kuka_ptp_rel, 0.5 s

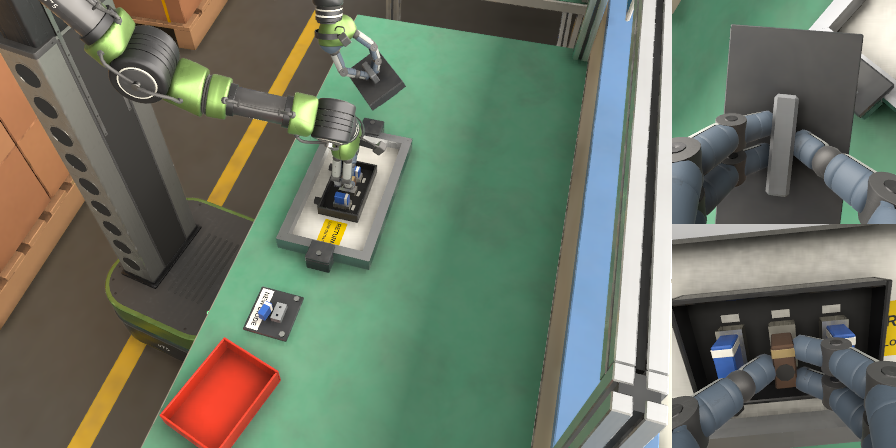R joints -21 27 49 40 -71 91, 566 27 63, 1 -3 -100, 14 -99 3, 8, tips 0 -12 144, 12 13 146, -12 13 146. L joints 14 -8 106 23 -94 24, 507 270 149, 64 8 -77, -54 -67 -52, 8, tips 0 12 145, 12 -13 146, -12 -13 146. Torso joints 836. Camera 987 -782 1114, -30 52 -80, 90 44 -5

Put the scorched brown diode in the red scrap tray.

R: PTP_REL {A1 5.51, A2 -12.76, A3 24.03, A4 -0.01, A5 -3.20, A6 -4.50}
R: GRIP(0.0)
L: PTP_REL {A1 -0.07, A2 0.14, A3 -0.15, A4 -0.02, A5 -0.01, A6 0.07}
L: GRIP(0.0)
L: SET_thumb({thumb_x 0.0, thumb_y 0.0, thumb_z 1.0})
